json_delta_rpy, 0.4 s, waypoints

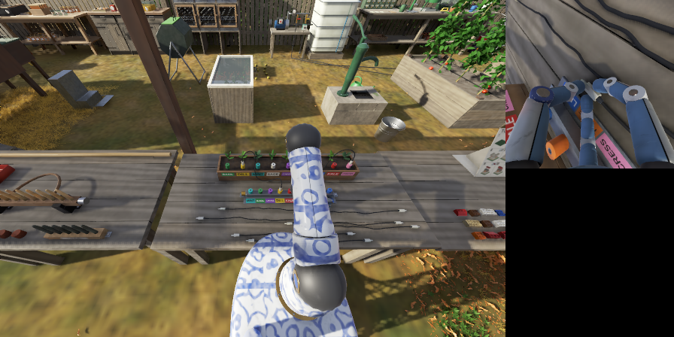R 411 -229 16, 1 -70 -71, 0 71 -70, 14, tips 0 -16 146, 15 5 146, -13 3 145. Base. Head 0 51. Camera 15 152 826, 63 0 -78, 0 -100 0

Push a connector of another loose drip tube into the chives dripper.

{"arm": {"position": {"x": 0.0, "y": -2.0, "z": -4.1}, "rotation": {"roll": -0.2, "pitch": 0.4, "yaw": -0.1}, "grip": 0.18, "thumb": {"thumb_x": 0.0, "thumb_y": -33.9, "thumb_z": 0.9}, "index": {"index_x": -20.0, "index_y": -8.0, "index_z": -12.0}, "middle": {"middle_x": 21.1, "middle_y": -7.1, "middle_z": -14.4}}, "base": {"forward": -0.2, "left": 0.0, "turn_left": 0.0}, "head": {"pan": 0.1, "tilt": 0.0}}
